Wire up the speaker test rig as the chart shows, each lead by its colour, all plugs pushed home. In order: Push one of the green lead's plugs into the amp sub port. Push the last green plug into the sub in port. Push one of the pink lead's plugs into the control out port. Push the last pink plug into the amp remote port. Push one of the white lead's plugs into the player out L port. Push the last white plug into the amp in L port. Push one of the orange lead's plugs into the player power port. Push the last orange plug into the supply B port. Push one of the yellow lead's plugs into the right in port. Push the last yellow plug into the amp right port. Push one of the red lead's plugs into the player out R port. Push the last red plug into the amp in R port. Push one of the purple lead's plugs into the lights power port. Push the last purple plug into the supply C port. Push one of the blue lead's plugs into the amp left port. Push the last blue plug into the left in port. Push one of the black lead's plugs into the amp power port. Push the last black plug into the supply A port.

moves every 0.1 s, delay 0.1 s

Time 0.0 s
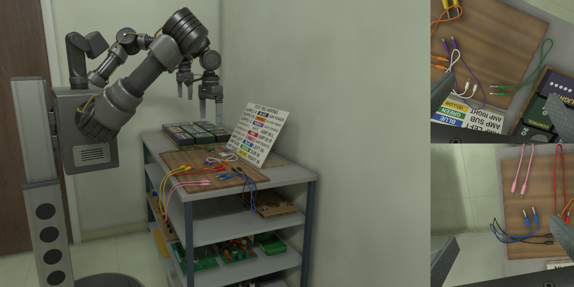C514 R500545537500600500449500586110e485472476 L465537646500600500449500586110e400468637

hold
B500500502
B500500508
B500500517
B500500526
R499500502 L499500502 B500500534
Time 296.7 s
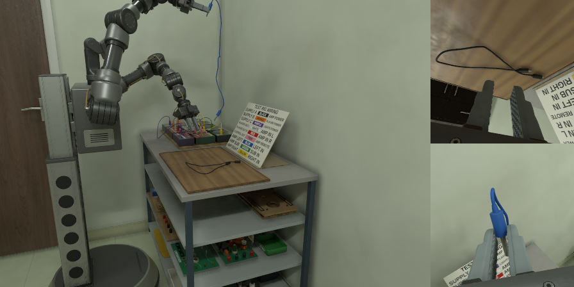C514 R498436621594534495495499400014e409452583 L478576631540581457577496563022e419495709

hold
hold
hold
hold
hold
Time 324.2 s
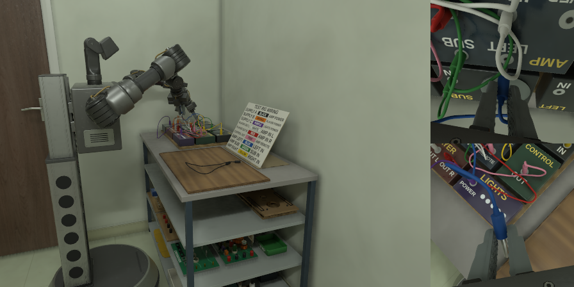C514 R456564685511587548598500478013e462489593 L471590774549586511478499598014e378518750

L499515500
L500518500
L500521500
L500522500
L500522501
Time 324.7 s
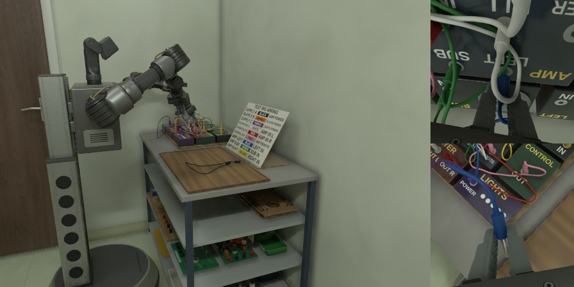C514 R455563685511587548598500478013e462489593 L471595774550585512478499598014e377522751

L500515501
L499514501
L499513501
R502501502 L499507501
L499502501
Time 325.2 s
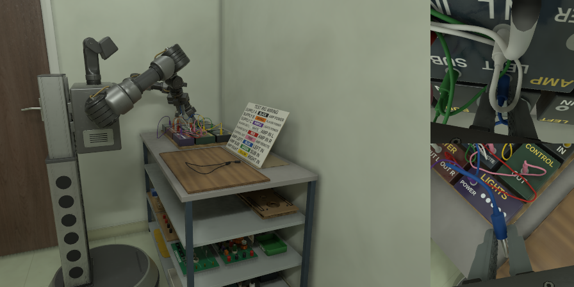C514 R455563685511587548598500478013e462489593 L471597774551585512478499598014e377523751

L499501500
hold
L500500500
hold
hold
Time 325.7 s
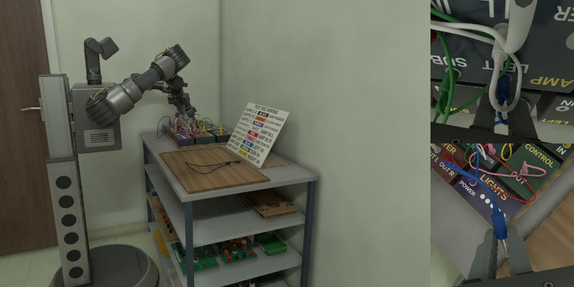C514 R456563685511587548597500478013e462489593 L471597774550586512478499598014e378523751

L499499500
L499497500
hold
hold
hold
L499497500500500501510
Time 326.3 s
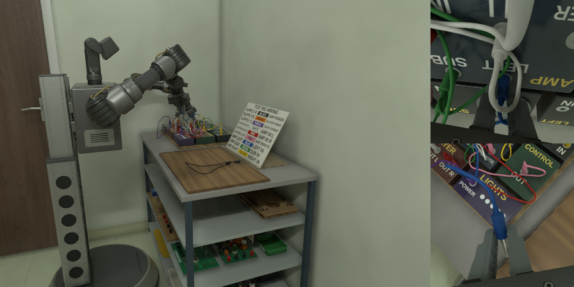C514 R456564685511587548597500478013e462489593 L471597774550586511478500598014e378523751

L499497500500500501508
hold
hold
L495492498
L485479497e482485503
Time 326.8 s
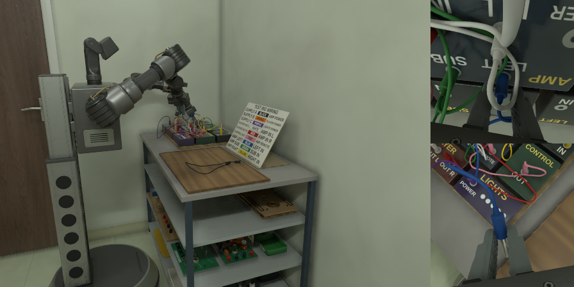C514 R455563685511587548598500478013e462489593 L470596774549586511478499598022e378522751

L477465495
L474458494
L475452494500500500505
L475444494
L477444484494502501504
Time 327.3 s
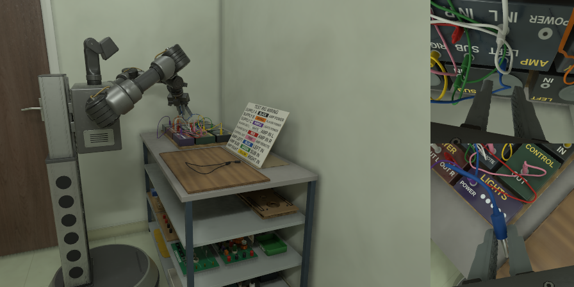C514 R455563685511587548598500478013e462489593 L459576771550586512478499598027e366514752

L479450466486506501500e482480497
L483465448477509501500
L489479435470511502500
L493490428466513502500
L494493425464514502500
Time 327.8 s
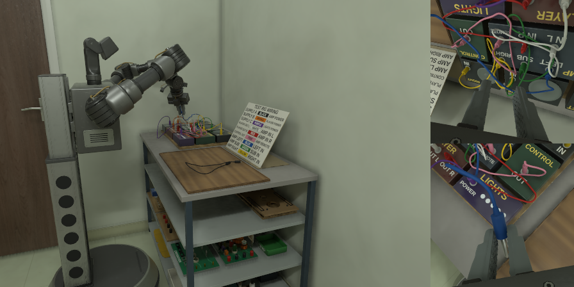C514 R455563685511587548598500478013e462489593 L451557748549584475491533594028e357508752

L493492426463514502500e499521506
L492490426463514501500
L493492429467513501500
L498499436474510501500
L505507442482507501500
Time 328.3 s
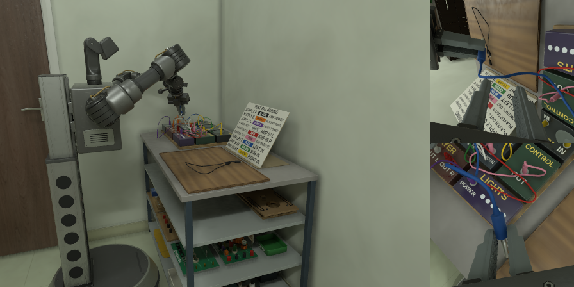C514 R455563685511587548598500478013e462489593 L449553710536553423509580559028e356520755

L510515449491503500500
L510515462e514509498
L506508481e507504500
Le501502501
L500500500499500500500
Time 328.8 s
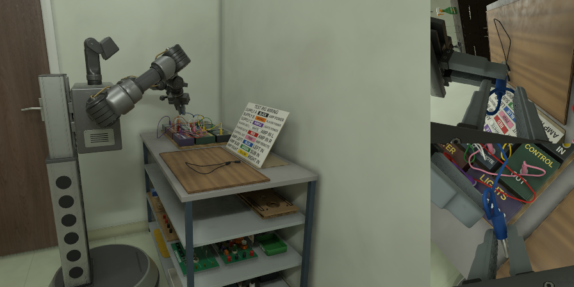C514 R456563685511587548597500478013e462489593 L453559692533544416511586549028e362528756

hold
hold
hold
R504500488
R508500477
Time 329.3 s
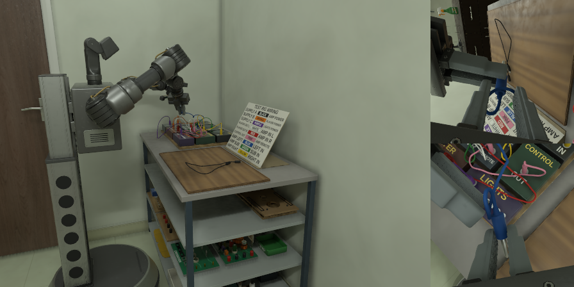C514 R456564685511587548598500478013e462489593 L453559692532543416511587549028e362528756

R511500470
R511500469
R511500470
R510500472 L500500499
R511500472e509496472 L504498489
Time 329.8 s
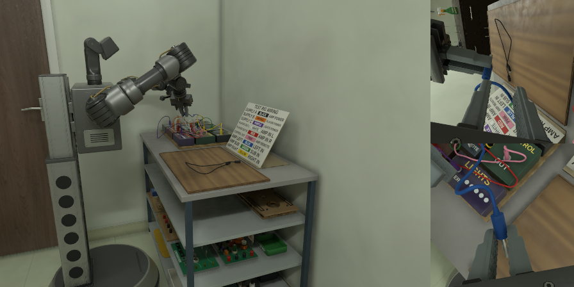C514 R462564670511587548597500478013e469488580 L453559692532543416511587549028e363528756

R511500471500500500500 L508497477
R511500470 L511496469
R511500470 L512496467
R511500471 L512495466e521496495
R511500471 L512495466
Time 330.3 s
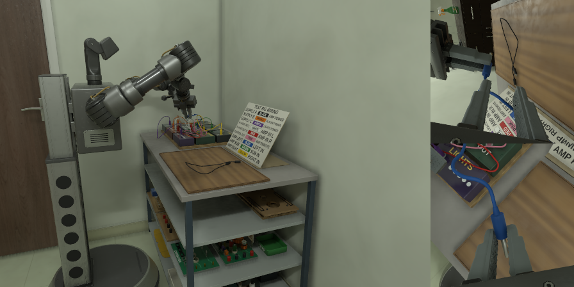C514 R468564655511587549597500478013e475487565 L459557679532543416511587549028e370529754

R510500471 L512495467
R509500473 L512496466
R506500483 L512498466
L512500468
R500500500 L510502473e521498490
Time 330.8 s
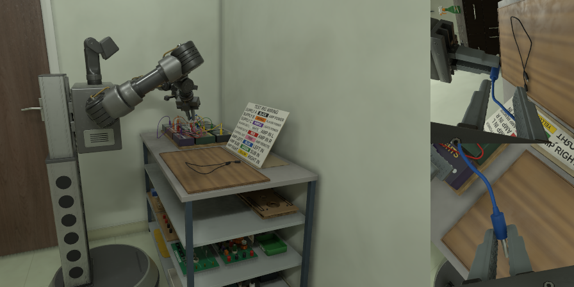C514 R473564643511587549598500478013e478488551 L466556662532544416511587549028e383527750

L508505479
L506507481
R500499499 L506508481
L504506488
hold
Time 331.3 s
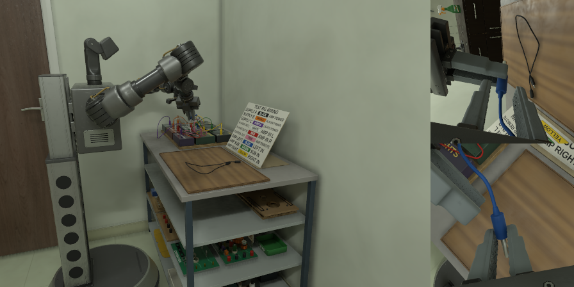C514 R473564643511587548598500478013e478488551 L470559651532543416511587549028e393528745

hold
hold
hold
hold
R500500499
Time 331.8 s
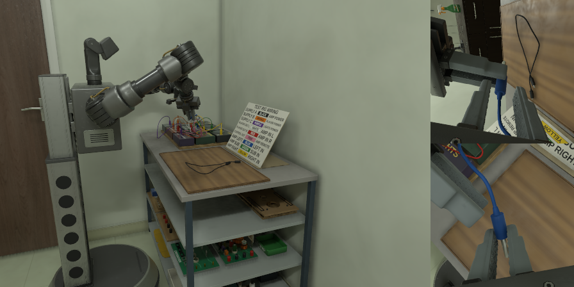C514 R473564643511587548598500478013e478488551 L470559651532543416511587549028e394529745

R500500499
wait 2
R500499500502500499500 L505502493
R500499501504500498500 L510504487
L510505487
L507503492500500499500
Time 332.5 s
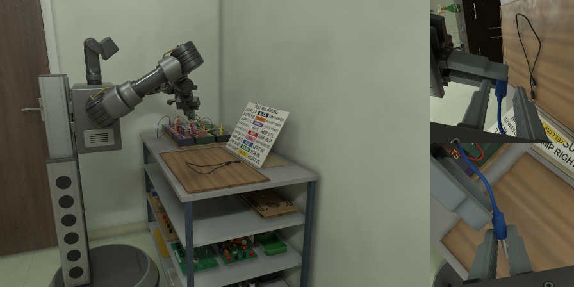C514 R473564644512586550598499478013e479488550 L472560648532543416511587549028e397529743

R499499500 L503501497
hold
hold
R500500499 L500500499500500500491
hold
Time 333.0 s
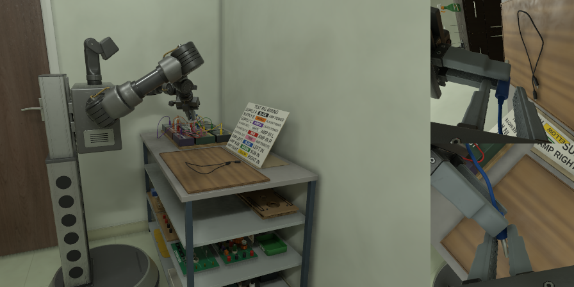C514 R473564644512585551598499478013e479489550 L474560646533543416512587549028e399530742

hold
hold
L500500500500500500481
hold
hold
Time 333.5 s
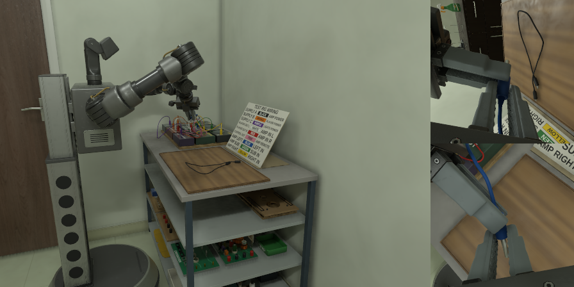C514 R473564644512585551598499478013e479489550 L474561646533543416512587549014e399530742

hold
hold
hold
R500500500500500500515
hold
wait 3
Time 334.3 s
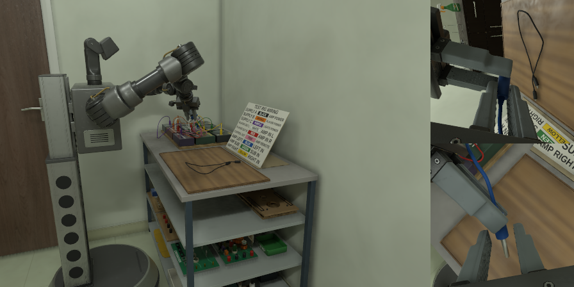C514 R473564644512585551597499478028e479489550 L474561646533543416512587549014e399530742

hold
R499493495 L501496506
R497481488e492486485 L503490517501500500500
R507485482498504502500e493488484 L505481531506501498500
R526506479494510505500 L504473544513503495500
R542527479490514507497 L504469552519503493500e483449499
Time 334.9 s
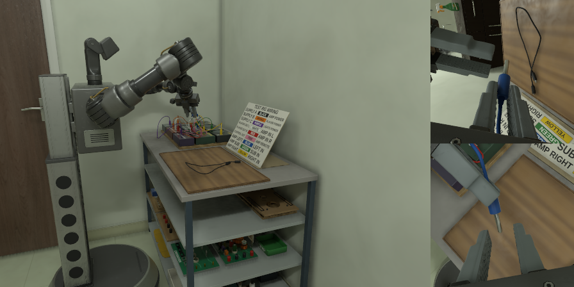C514 R474559639513586550597500476028e477485545 L475557653533545417513585551014e396526743

R549536480489516508500 L505469556522503493500
R548536480489516507500 L504469557524503493500
R547535480489516507500 L502469558524504492500
R546534480490516506500 L502474560522504492500
R547535480489517506500 L503480564521503493500
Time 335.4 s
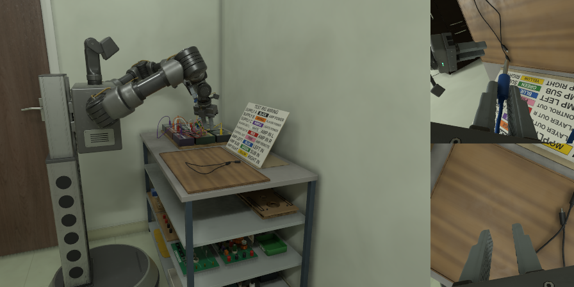C514 R497575630511595530587505450025e482494549 L476541682535569436526558577014e388502741

R546535481489516507500 L504489566519502494500e491469487
R546535481489516507497 L505495567517502495500e493475488
R546535481490516507500 L504500567516502495500e497482490
R545534481490516507500 L504501566515502495500e501487491
R536527485491513505500e496530546 L504502567515501495500e505493492
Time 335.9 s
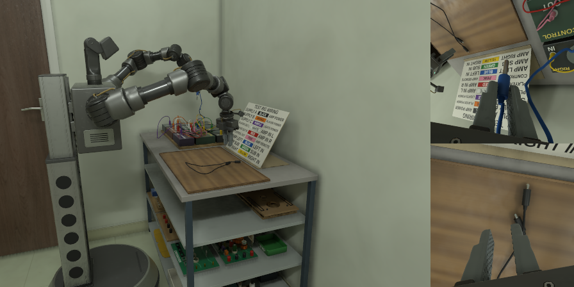C514 R522593620504600508568503427022e485507564 L477535715540582459534529589014e384488735

R519513493 L504503567514500496500e510500494
L503505567513498496500e515508497
L503510566511494497500e516513500
L504516564509490498500e517517501
L504523563506485499500e517521503
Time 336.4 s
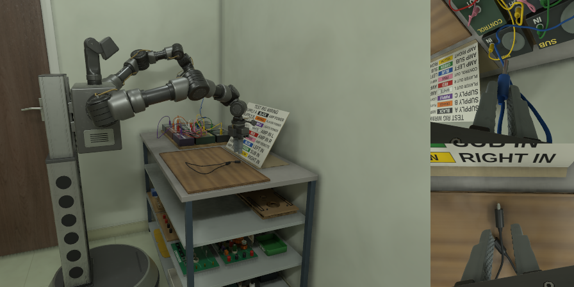C514 R531600616500600500559500419022e483515576 L477537750547586478533506594014e389489733

L504529564504480500500
R500500501 L503531562502477500500
L503532560502476500500
L503533560501476500500
L503535556501475500500e528541495
